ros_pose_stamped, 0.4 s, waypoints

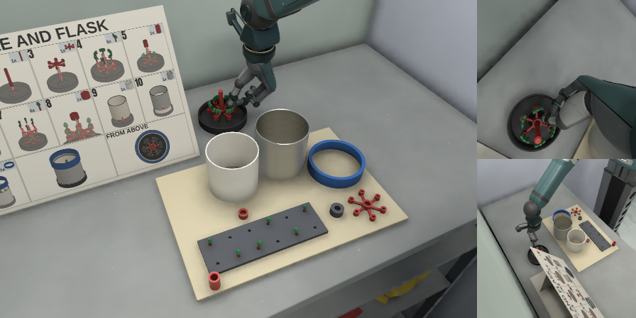R 734 102 35, 15 59 -79, -15 -78 -61, 0, tips 21 27 126, 20 41 115, 6 40 63. Base. Camera 131 447 573, 61 -34 -72, -50 -87 -1
pose: {position: {x: 0.7338, y: 0.1017, z: 0.0351}, orientation: {x: -0.942, y: 0.093, z: -0.046, w: 0.319}}
gripper: {position: 0.0000}
thumb: {thumb_x: 0.0214, thumb_y: 0.0275, thumb_z: 0.1255}
index: {index_x: 0.0202, index_y: 0.0408, index_z: 0.1145}
middle: {middle_x: 0.0057, middle_y: 0.0401, middle_z: 0.0633}
base: {forward: 0.0000, left: 0.0000, turn_left: 0.000}

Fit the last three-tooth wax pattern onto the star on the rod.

pose: {position: {x: 0.7231, y: 0.1089, z: 0.0352}, orientation: {x: -0.913, y: 0.237, z: -0.100, w: 0.315}}
thumb: {thumb_x: 0.0211, thumb_y: 0.0326, thumb_z: 0.1246}
index: {index_x: 0.0205, index_y: 0.0377, index_z: 0.1126}
middle: {middle_x: 0.0057, middle_y: 0.0397, middle_z: 0.0637}
base: {forward: 0.0002, left: 0.0000, turn_left: 0.001}
